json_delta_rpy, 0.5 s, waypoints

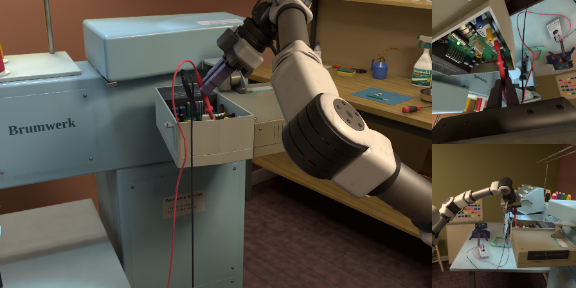R 675 -337 302, 67 -9 -73, -9 98 -20, 10. Camera 727 626 565, -7 -93 -37, -100 7 0

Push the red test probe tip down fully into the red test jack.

{"arm": {"position": {"x": -1.7, "y": -3.2, "z": -10.4}, "rotation": {"roll": 0.0, "pitch": 0.2, "yaw": 0.0}, "grip": 0.04}}
